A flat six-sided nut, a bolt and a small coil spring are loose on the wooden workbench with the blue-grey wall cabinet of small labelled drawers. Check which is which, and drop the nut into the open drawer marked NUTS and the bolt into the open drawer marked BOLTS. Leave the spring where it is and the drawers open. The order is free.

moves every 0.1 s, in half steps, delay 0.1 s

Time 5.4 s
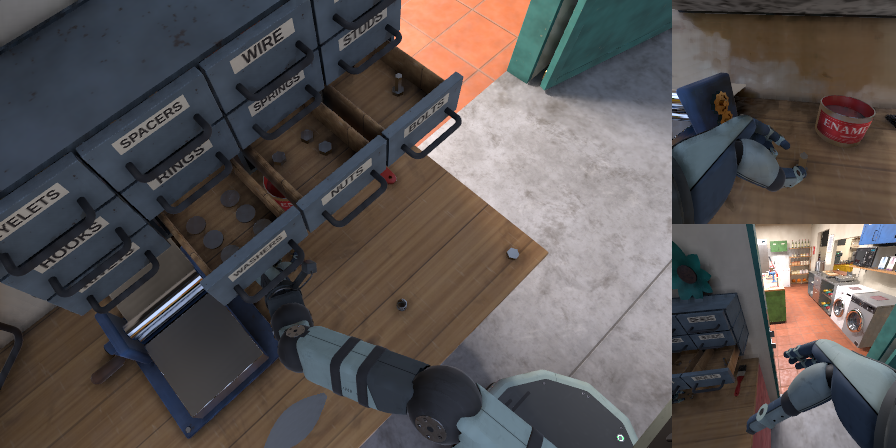C565 R600587370430566473474511596081t513490603i518589604m503590605r489590602e660596311 L451709330527564572594500465017t512482604i513440605m505463563r492466556e516653254

L509512515
L506506507500500500500
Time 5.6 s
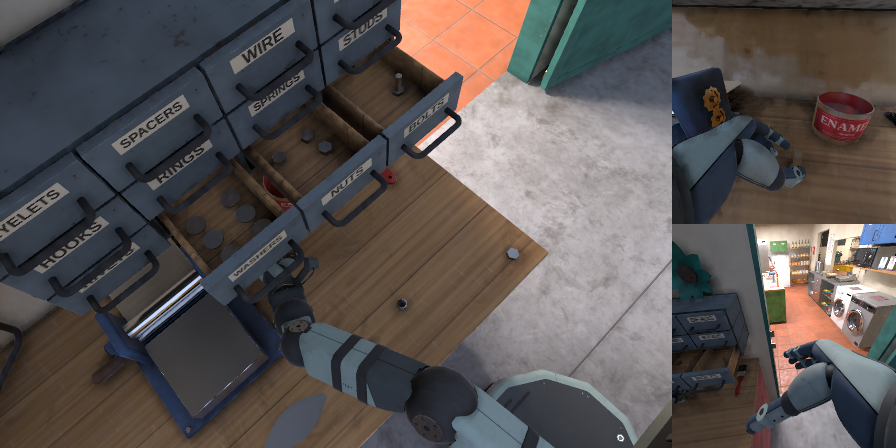C565 R600587370430566473474511596081t513490603i518589604m503590605r489590602e660596311 L451710332527564572594500465017t512482604i513440605m505463563r492466556e516655254

hold
hold
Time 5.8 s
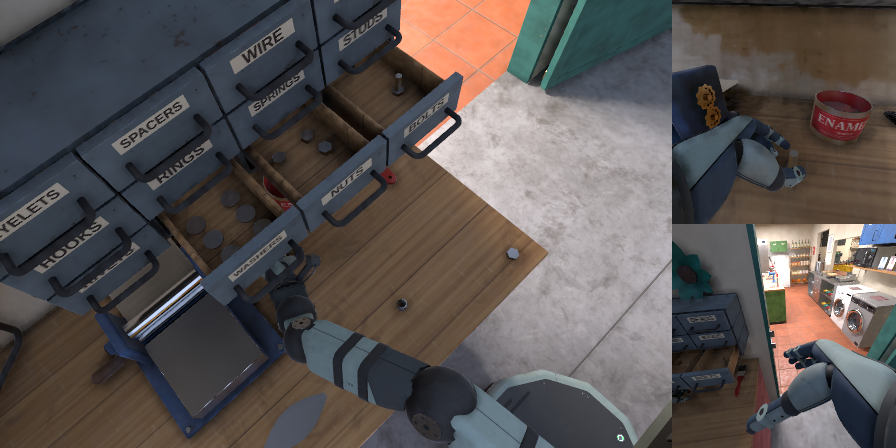C565 R600587370430566473474511596081t513490603i518589604m503590605r489590602e660596311 L452711333527564572594500465017t512482604i513440605m505463563r492466556e516656254

hold
hold
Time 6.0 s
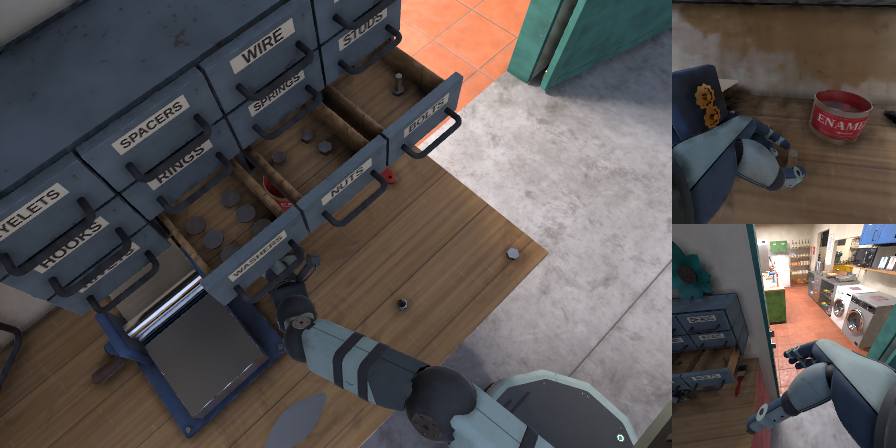C565 R600587370430566473474511596081t513490603i518589604m503590605r489590602e660596311 L452711333527564572594500465017t512482604i513440605m505463563r492466556e516656254

hold
hold
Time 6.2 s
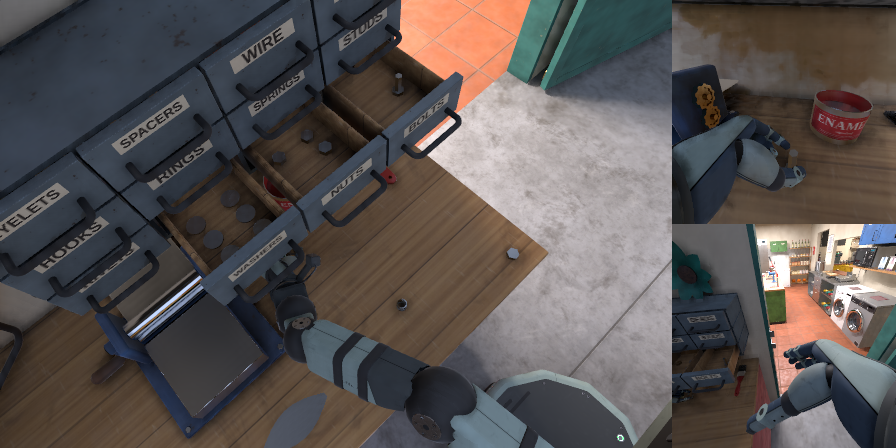C565 R600587370430566473474511596081t513490603i518589604m503590605r489590602e660596311 L452711333527564572594500465017t512482604i513440605m505463563r492466556e516656254

L504498495
hold
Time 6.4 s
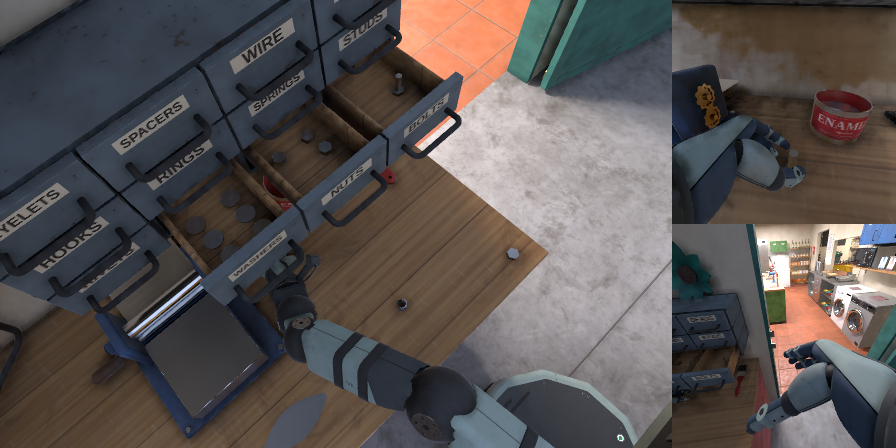C565 R600587370430566473474511596081t513490603i518589604m503590605r489590602e660596311 L452711333527564572594500465017t512482604i513440605m505463563r492466556e516656254

hold
hold
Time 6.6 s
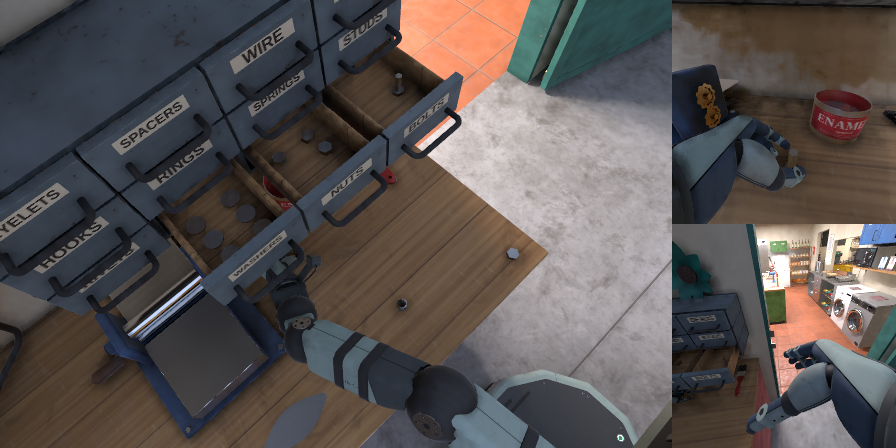C565 R600587370430566473474511596081t513490603i518589604m503590605r489590602e660596311 L452711333527564572594500465017t512482604i513440605m505463563r492466556e516655255

L501498498t500497500i500502500
L503498499t500495500i500504500
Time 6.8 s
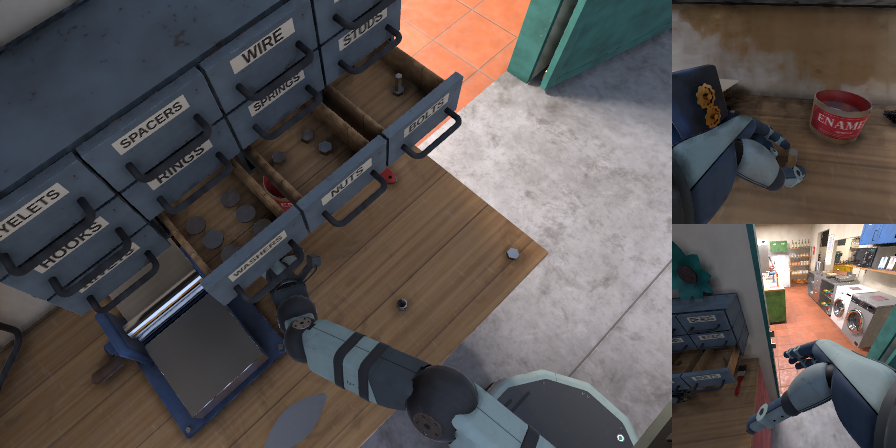C565 R600587370430566473474511596081t513490603i518589604m503590605r489590602e660596311 L452711333527564572594500465017t512482604i513440605m505463563r492466556e516655254

hold
Lt500496500i500504500
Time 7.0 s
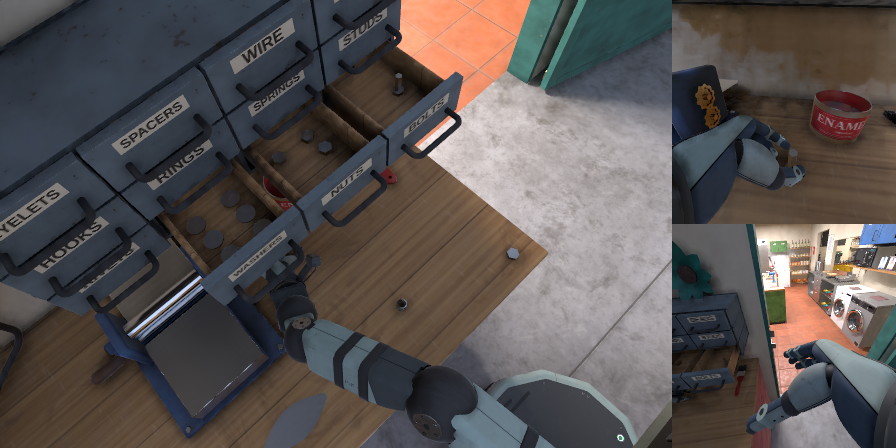C565 R600587370430566473474511596081t513490603i518589604m503590605r489590602e660596311 L452711333527564572594500465013t512479604i513442605m505463563r492466556e516655255

Lt500496500i500504500
Li500504500
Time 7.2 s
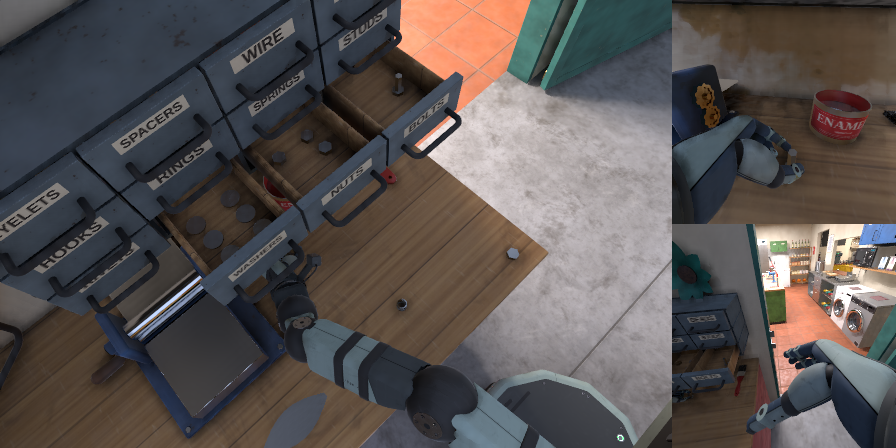C565 R600587370430566473474511596081t513490603i518589604m503590605r489590602e660596311 L452711333527564572594500465010t513477604i513444605m505463563r492466556e516655255

Lt500496500i500504500
Lt500496500i500504500
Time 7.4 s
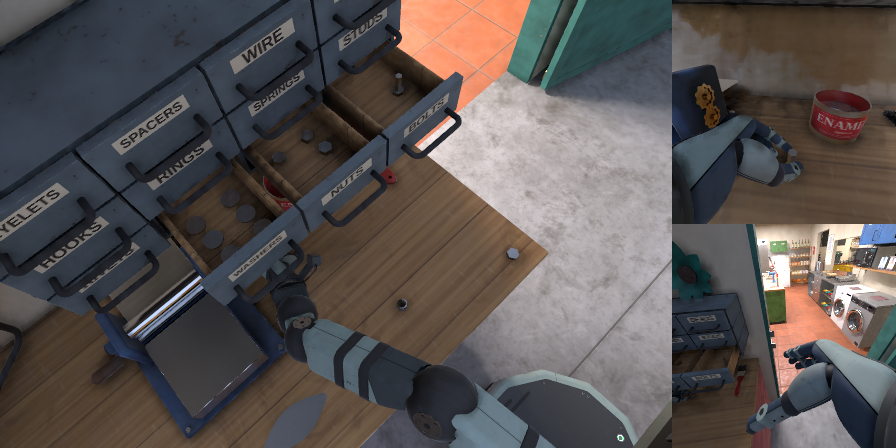C565 R600587370430566473474511596081t513490603i518589604m503590605r489590602e660596311 L452711333527564572594500465007t513475604i513447605m505463563r492466556e516655255

Lt500496500i500504500
Lt500496500i501505500
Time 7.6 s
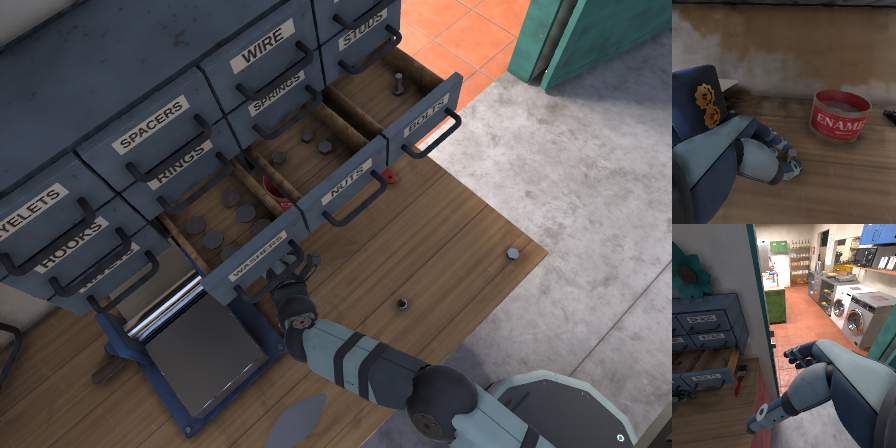C565 R600587370430566473474511596081t513490603i518589604m503590605r489590602e660596311 L452711333527564572594500465003t513472604i513449605m505463563r492466556e516655255

Lt500496500i501505500
Lt500498499i500502499
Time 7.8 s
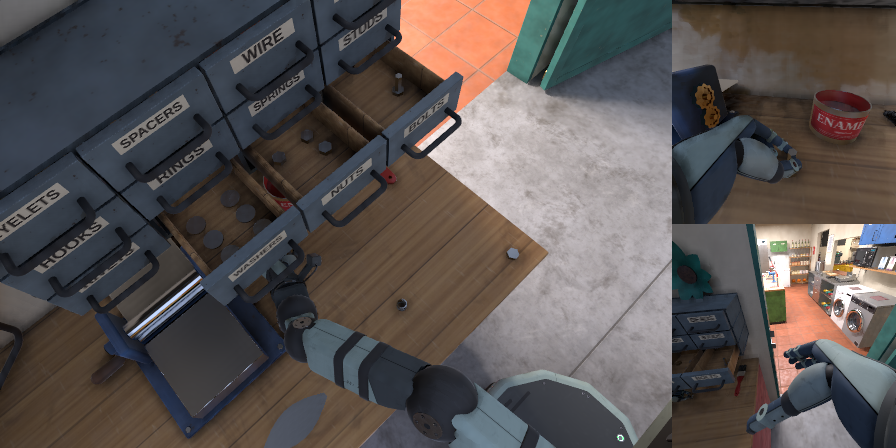C565 R600587370430566473474511596081t513490603i518589604m503590605r489590602e660596311 L452711333527564572594500465002t513471605i513450606m505463563r492466556e516655255

Lt501494498i501506498m500500498r500500498
Lt501492497i501508497m500500497
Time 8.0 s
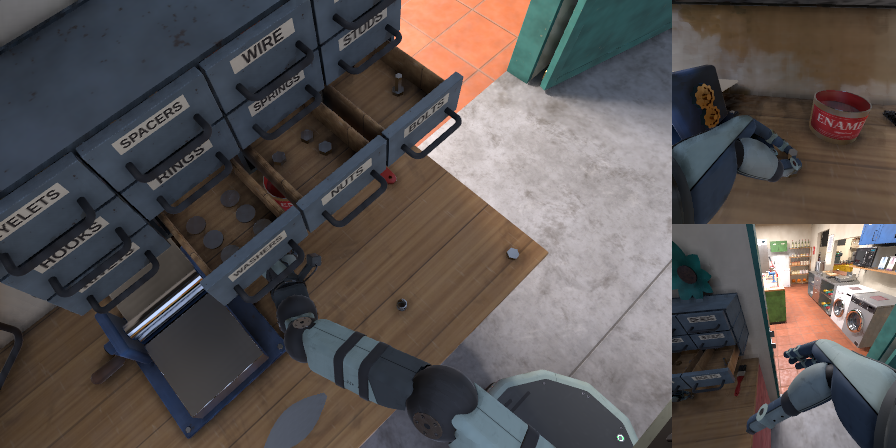C565 R600587370430566473474511596081t513490603i518589604m503590605r489590602e660596311 L452711333527564572594500465001t513471605i513451606m505463563r492466556e516655255

Lr500500497
Lt500491497m500500497
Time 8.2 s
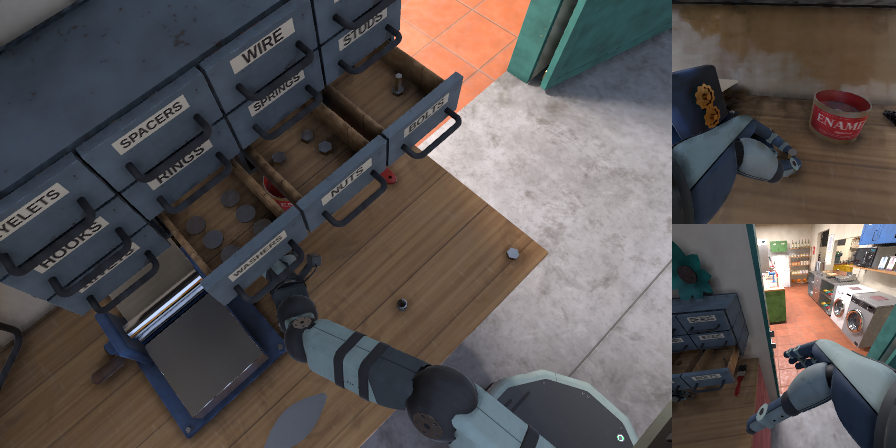C565 R600587370430566473474511596081t513490603i518589604m503590605r489590602e660596311 L452711333527564572594500465000t513470604i513451605m505463561r492466554e516655255

L503496497m500500497r500500498
L510484493i501508497r500500498
